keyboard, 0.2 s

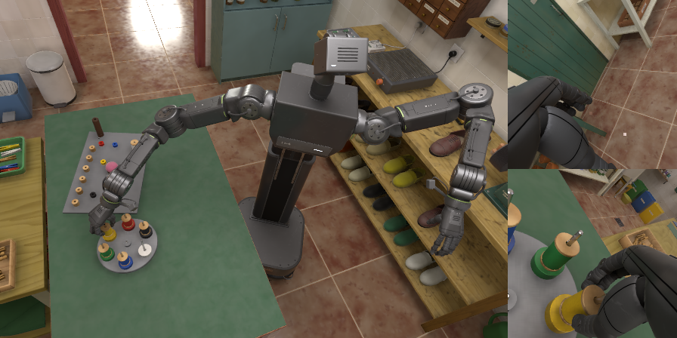R -381 1078 509, -1 100 1, -69 0 -72, 26, tips 12 19 104, 20 57 105, 5 59 105, -9 36 48, -18 35 44. L 640 823 420, 0 100 0, 18 0 98, 81, tips 13 10 103, 18 -89 104, 3 -90 105, -11 -90 102, -24 -88 86. Base. Camera 1156, 10 79 60, 99 -12 0

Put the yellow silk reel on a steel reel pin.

R> d1 f5 s1 x15
